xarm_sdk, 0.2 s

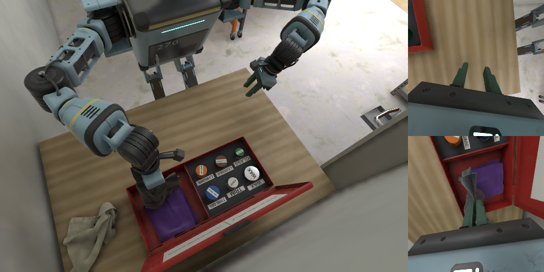R 626 -298 1009, 15 1 -99, 99 0 15, 4. L 420 161 978, -15 -39 -91, -94 34 1, 36. Base. Camera 838 -279 1690, -38 24 -89, 44 90 5
right.set_servo_cartesian([625.8, -298.2, 1009.5, 171.5, -0.4, 90.0])
right.set_gripper_position(33)
left.set_servo_cartesian([420.0, 160.9, 978.2, 179.3, -25.0, -109.6])
left.set_gripper_position(276)
base.move(0.0, 0.0, 0.0)

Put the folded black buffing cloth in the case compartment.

right.set_servo_cartesian([619.3, -298.4, 999.9, 171.5, -0.5, 90.1])
right.set_gripper_position(0)
base.move(0.0, -0.1, 0.0)
